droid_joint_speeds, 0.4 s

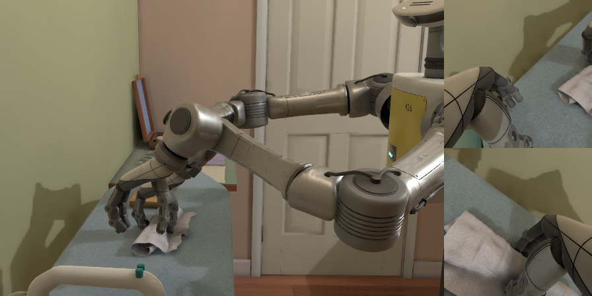R joints 81 23 -67 69 -133 78 -109, 730 48 898, 0 1 -100, 99 -12 0, 37, tips 13 18 134, 25 71 135, 7 71 135, -11 73 132. L joints 58 56 -44 102 58 -73 37, 739 261 986, 0 0 -100, -97 26 0, 58, tips 12 -14 134, 25 -88 135, 7 -88 135, -11 -88 131. Torso joints 674. Base. Camera 641 1278 1367, -5 -97 -22, -100 5 1

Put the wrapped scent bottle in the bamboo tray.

[0.00, 0.01, 0.00, 0.04, 0.00, 0.02, 0.02, 0.82, 0.006, 0.051, -0.009, -0.002, -0.016, -0.005, 0.000, -0.006, -0.002, 0.000, -0.007, 0.000, 0.00, 0.00, 0.00, 0.00, 0.00, 0.00, 0.00, 0.44, 0.000, 0.000, 0.000, 0.000, 0.000, 0.000, 0.000, 0.000, 0.000, 0.000, 0.000, 0.000, 0.000, 0.000, 0.000, 0.000]
